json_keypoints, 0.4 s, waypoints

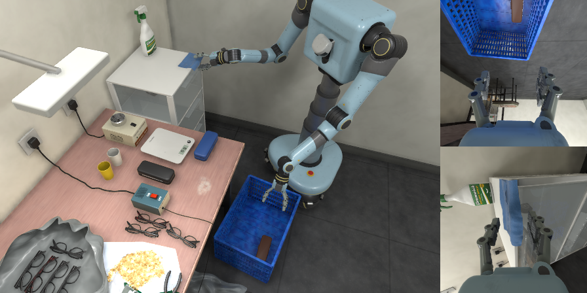R 547 -487 883, 63 -69 -36, -25 26 -93, 55. L 521 312 503, 37 29 -88, -62 78 -1, 88. Camera 1113 885 1840, -30 -59 -75, -89 46 -1
{"right": {"points": [471.8, -404.2, 926.3, 556.9, -496.5, 917.9, 537.8, -476.8, 847.5]}, "left": {"points": [475.6, 277.3, 608.5, 487.2, 354.2, 502.5, 554.1, 269.8, 503.2]}}

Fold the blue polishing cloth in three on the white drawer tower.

{"right": {"points": [476.5, -409.2, 927.1, 561.5, -501.5, 918.3, 542.3, -481.5, 848.1]}, "left": {"points": [475.6, 277.3, 608.4, 487.1, 354.2, 502.3, 554.1, 269.8, 503.1]}}
